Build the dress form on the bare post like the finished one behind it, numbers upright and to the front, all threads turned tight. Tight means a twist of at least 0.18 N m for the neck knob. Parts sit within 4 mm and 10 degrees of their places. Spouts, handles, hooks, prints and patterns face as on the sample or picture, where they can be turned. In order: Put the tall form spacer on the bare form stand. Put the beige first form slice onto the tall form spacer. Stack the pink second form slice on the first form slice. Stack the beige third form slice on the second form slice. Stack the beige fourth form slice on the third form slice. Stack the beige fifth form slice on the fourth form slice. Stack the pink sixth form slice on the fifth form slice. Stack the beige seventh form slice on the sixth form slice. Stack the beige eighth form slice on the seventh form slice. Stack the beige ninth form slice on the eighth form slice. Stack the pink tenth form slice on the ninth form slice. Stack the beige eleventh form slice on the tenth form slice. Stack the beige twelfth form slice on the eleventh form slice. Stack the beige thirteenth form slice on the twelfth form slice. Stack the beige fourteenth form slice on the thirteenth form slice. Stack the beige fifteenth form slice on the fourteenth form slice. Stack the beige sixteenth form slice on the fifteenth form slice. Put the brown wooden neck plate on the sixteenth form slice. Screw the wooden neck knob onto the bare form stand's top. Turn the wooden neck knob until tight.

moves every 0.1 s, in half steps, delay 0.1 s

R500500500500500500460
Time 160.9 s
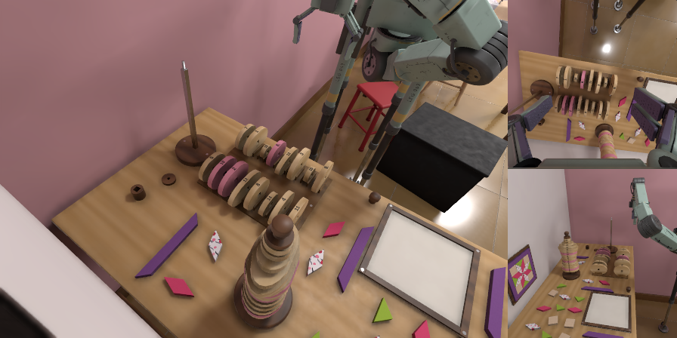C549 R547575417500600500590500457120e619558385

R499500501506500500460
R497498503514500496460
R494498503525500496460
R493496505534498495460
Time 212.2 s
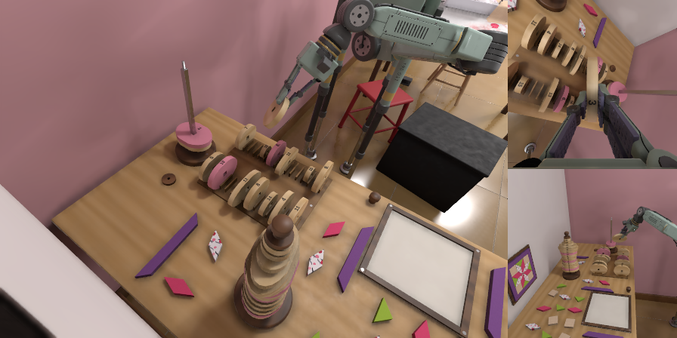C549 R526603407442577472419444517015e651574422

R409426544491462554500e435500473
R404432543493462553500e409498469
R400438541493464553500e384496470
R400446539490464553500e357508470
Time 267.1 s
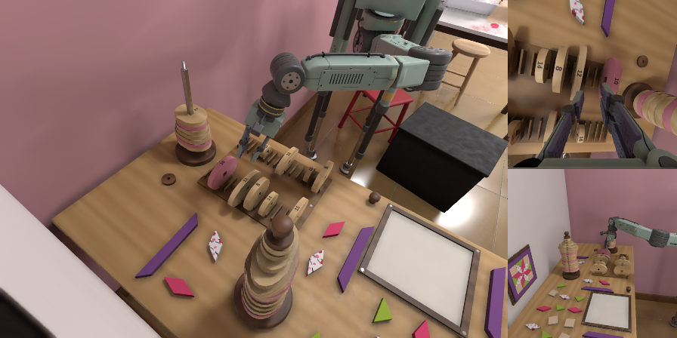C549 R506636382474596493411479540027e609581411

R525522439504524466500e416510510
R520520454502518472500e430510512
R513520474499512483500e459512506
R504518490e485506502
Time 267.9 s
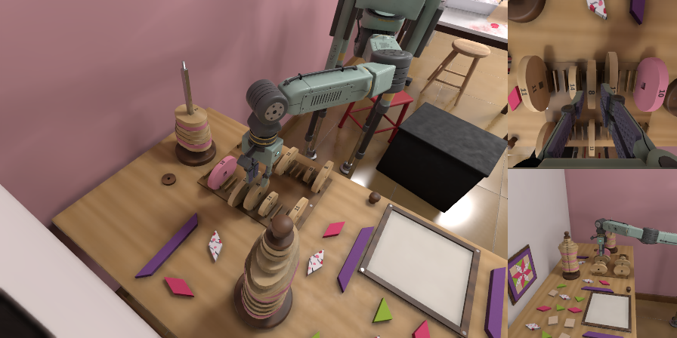C549 R512642368500600500418500557027e591585413

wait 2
R500510500
R501518499500500500497
R501526499
R500528500
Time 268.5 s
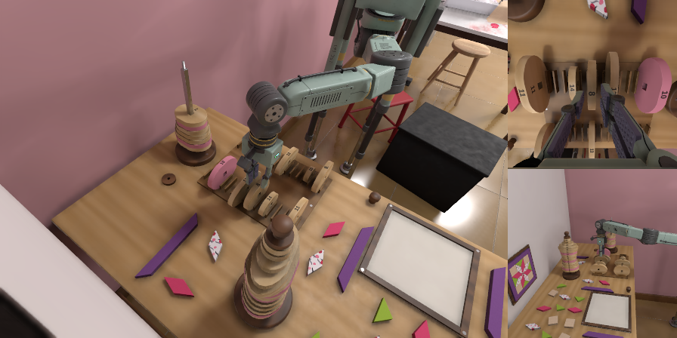C549 R513644368500600500418500557027e591586413

R499528501
R500526500
R500518500
R500510500
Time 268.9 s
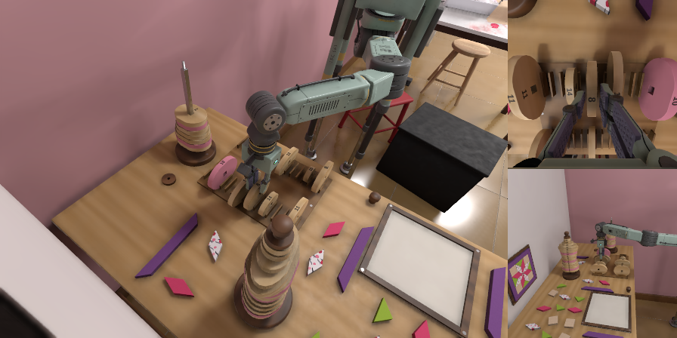C549 R512649368500600500418500557024e592589412

R500504500
hold
R500502500500500500484
hold
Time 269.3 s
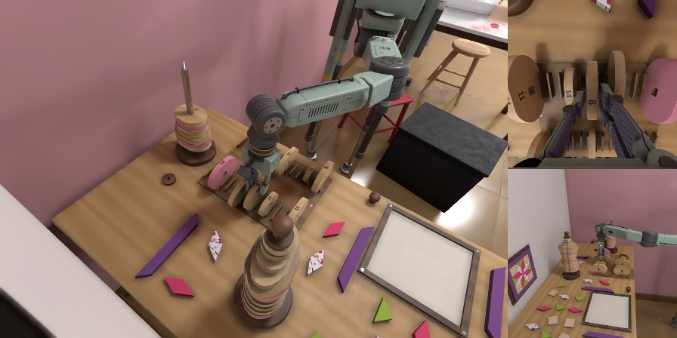C549 R513651368500600500418500557024e592590412

hold
hold
hold
hold
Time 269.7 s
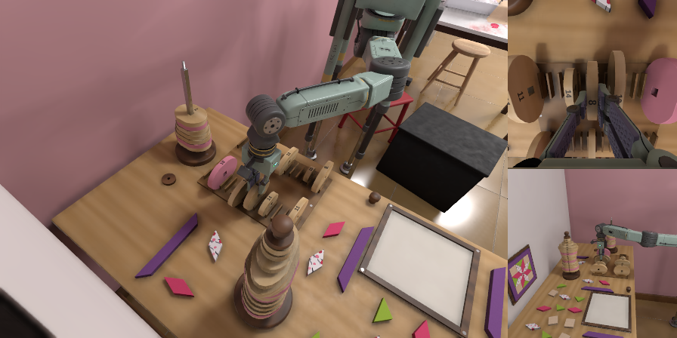C549 R513651368500600500418500557016e592590412

hold
hold
R500490500
R500478500
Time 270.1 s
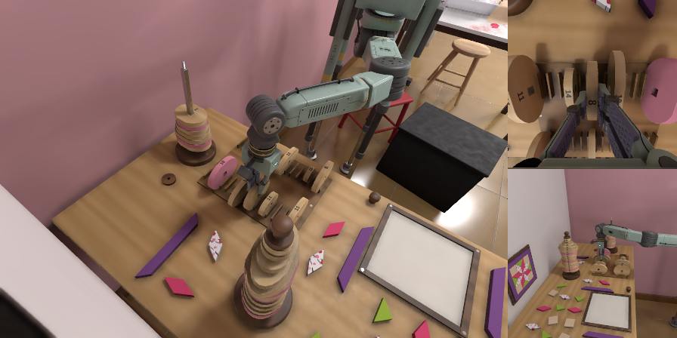C549 R513651368500600500418500557015e592590412

R500456500
R500440500500498500500e496466510
R500422503498494509500e514458505
R500416508498488517500e541458502
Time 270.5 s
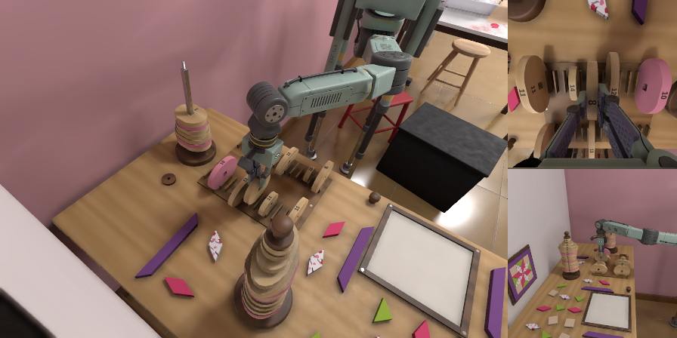C549 R512641368499600499417500556015e591586413

R495410514496480529500e565456500
R485406522493474537500
R475404534492468544500
R471406541494466548500
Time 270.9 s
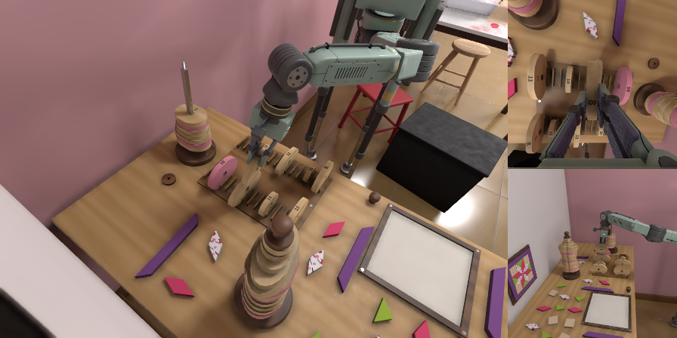C549 R511623372478597493412484544015e603577413

R463408547494464551500e577490502
R457408553493464553500e565506500
R450410558491464551500e545508501
R445414561491464551500e531496504
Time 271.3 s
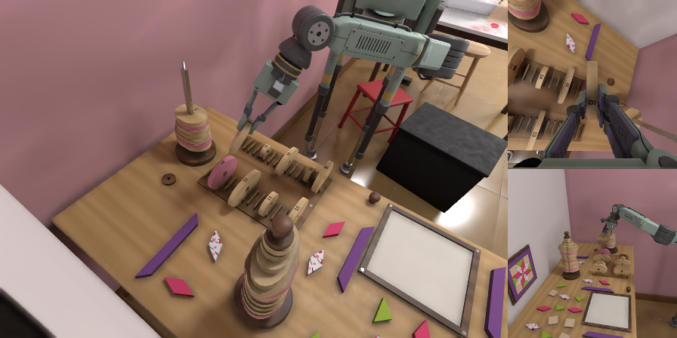C549 R503604382449583478414454523015e618574413

R442418566490462553500e510500501
R441424568491462554500e494496500
R440438569493464553500e471506496
R440446569491464551500e446514491
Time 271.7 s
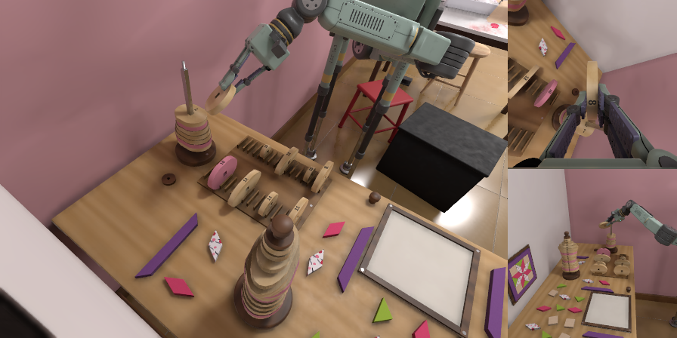C549 R491587395431558457433426507015e621574414

R440456569491464551500e425516494
R440466569491464551500
R442482569491464551500
R441494571491464551500
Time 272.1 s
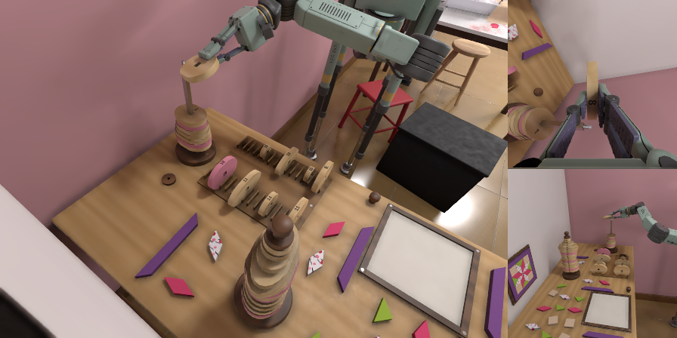C549 R479579409429530437462407499015e607575413

R447510568491468546500
R453520560493474537500
R463526553494478530500e401518532
R472528540495484523500
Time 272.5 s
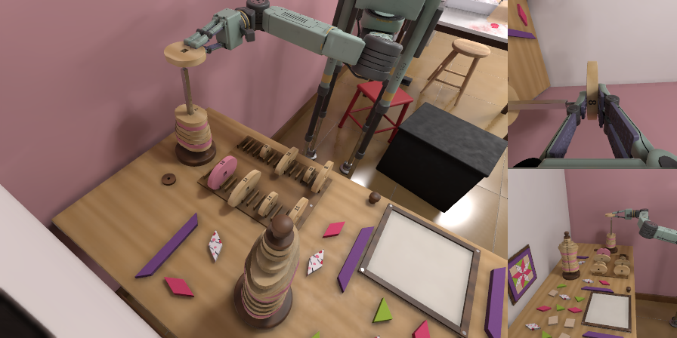C549 R468582423438506421492400499015e582579417

R484524523
R493518507
R500508497500500500500
hold
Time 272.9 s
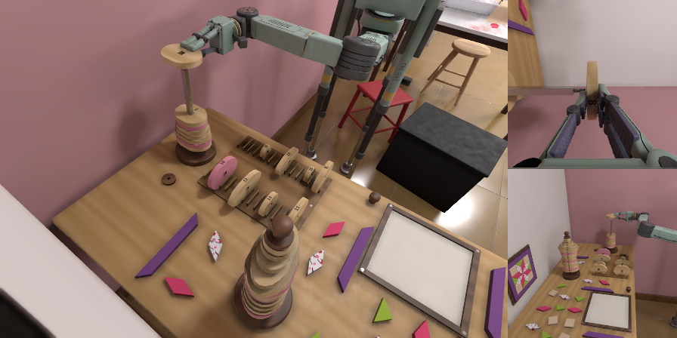C549 R465586427442500418500400500015e572582421

hold
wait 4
R501508501501498501500
R501516501
R499522501
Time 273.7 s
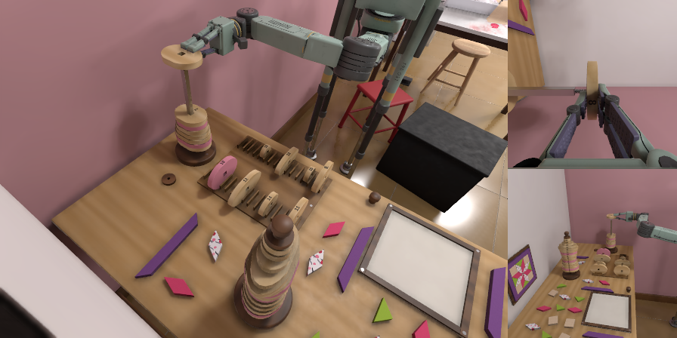C549 R466587427443500418500400500015e572583421

R500524500
R500526500
R500528500
R500530500
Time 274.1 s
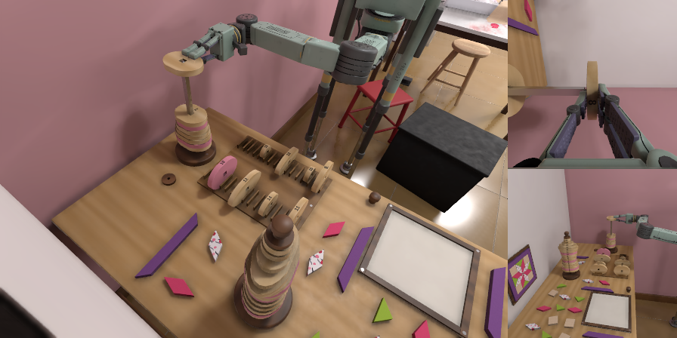C549 R466592427443500418500400500015e571585421

R500536500e499508499
R500550500
R500566500
R500582500
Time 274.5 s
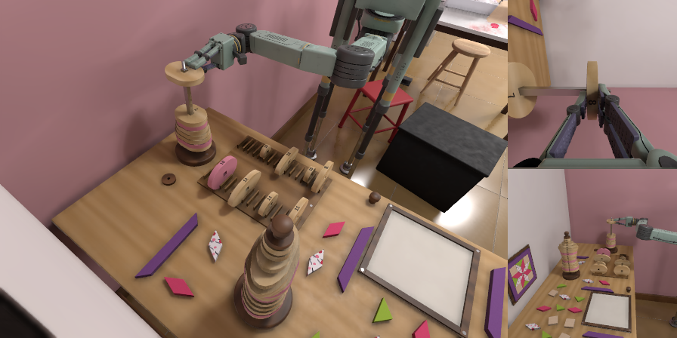C549 R466599427443500418500400500015e570588421

R500586500
R500580500e493534499
R500566500
R500550500
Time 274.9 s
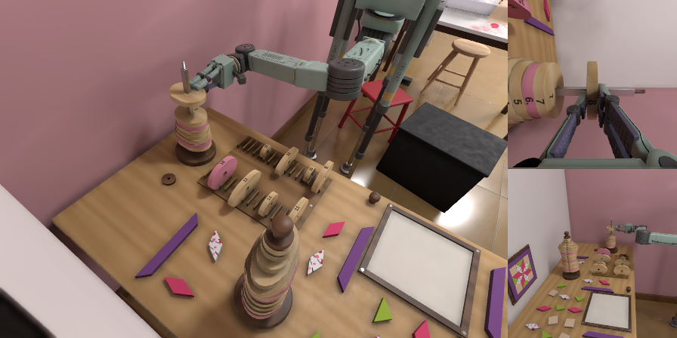C549 R466616427443500418500400500015e568597420

R500536500
R500522500
R500510500
R500504500
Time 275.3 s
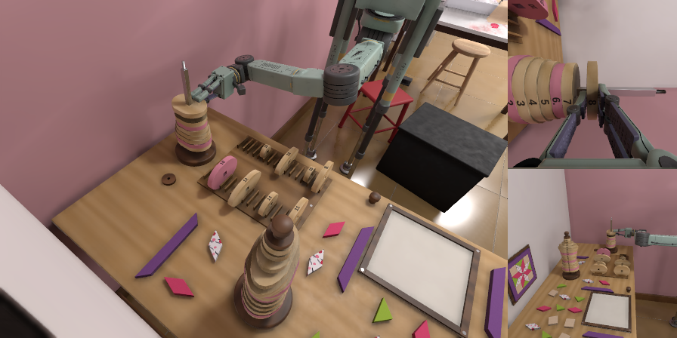C549 R465624427443500418500400500015e567601421

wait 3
R500500500500500500510
R500500500500500500505
hold
hold
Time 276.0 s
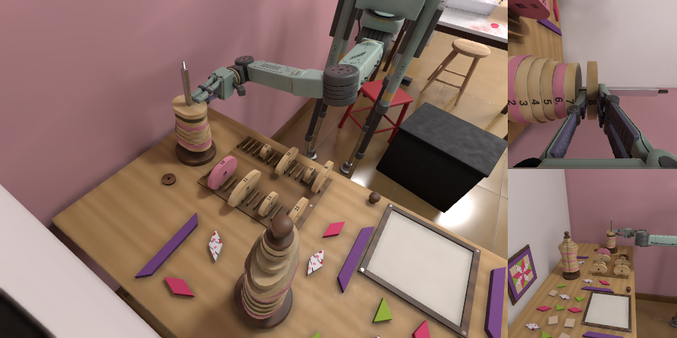C549 R465625427443500418500400500015e567602421

hold
hold
hold
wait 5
R506502505
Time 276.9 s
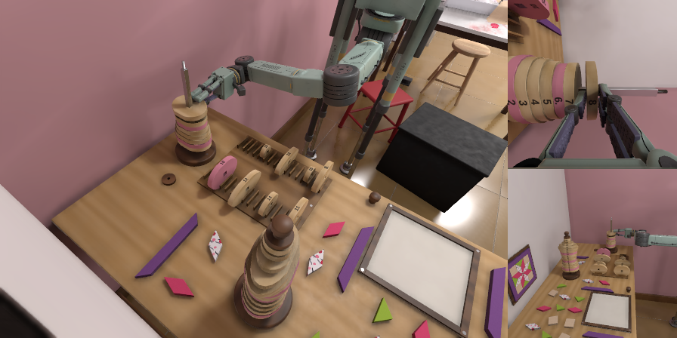C549 R465625427443500418500400500020e567602421

R510502512
R517500523
R520498529
R523498534
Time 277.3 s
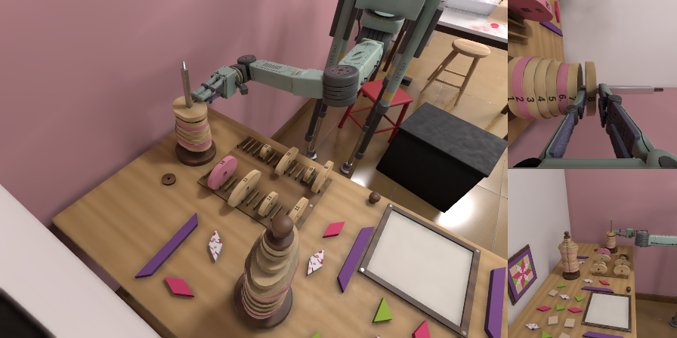C549 R468625430443500418500400500021e567602421

R526498534500502497500e497494503
R532500524501506490500e518484489
R537502507503514481507e547474475
R545502487504520471500e576460464
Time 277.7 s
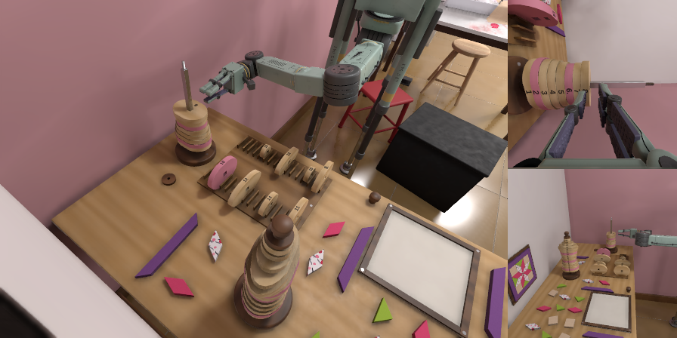C549 R474625436440503420495400499021e568601420

R550508475507526463500e606452458
R558506461508532456500
R566510454509534451500
R577510445509536449500
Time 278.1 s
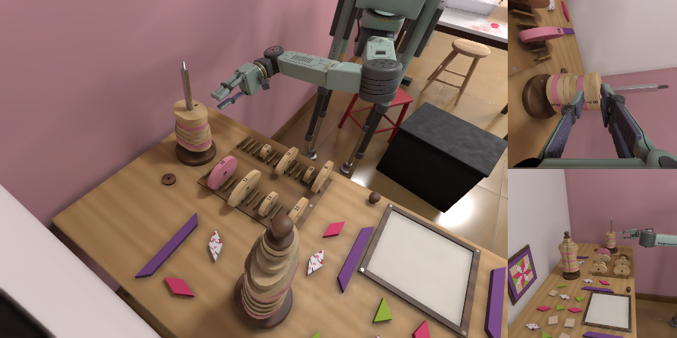C549 R485627430430525433468405498028e588592412

R581510444510536450500
R593512436510538447500e677444523
R599512439512538448500e657470532
R603512437510536450500e632460545
